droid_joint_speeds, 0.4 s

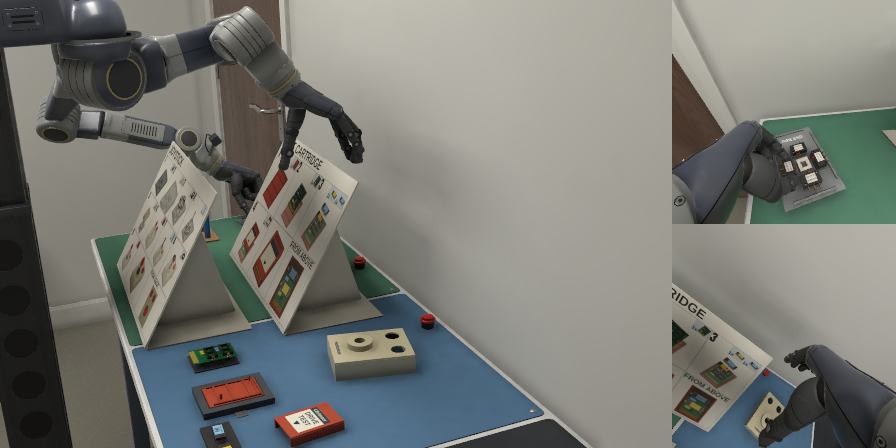R joints -28 96 77 124 -65 -100 -92, 392 -331 322, 0 0 -100, 100 0 0, 96, tips 15 -12 123, 21 106 124, 4 106 125, -13 107 122, -28 104 102. L joints 100 51 -113 88 76 -28 9, 451 320 33, 13 -50 -85, -97 -24 -1, 13, tips 15 -26 124, 15 -65 126, 6 -44 67, -10 -42 60, -22 -40 55. Torso joints 651. Base. Camera -41 -1546 666, 33 88 -34, 93 -37 -4

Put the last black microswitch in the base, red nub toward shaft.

[0.00, 0.00, 0.00, 0.00, 0.00, 0.00, 0.00, 0.00, 0.000, 0.000, 0.000, 0.000, 0.000, 0.000, 0.000, 0.000, 0.000, 0.000, 0.000, 0.000, 0.000, 0.000, 0.000, -0.01, 0.00, 0.01, -0.02, 0.02, 0.00, -0.02, 0.86, -0.001, 0.020, 0.004, -0.002, -0.019, 0.005, 0.000, 0.000, 0.000, 0.000, 0.000, 0.000, 0.000, 0.000, 0.000, 0.000, 0.000, 0.000, 0.000]
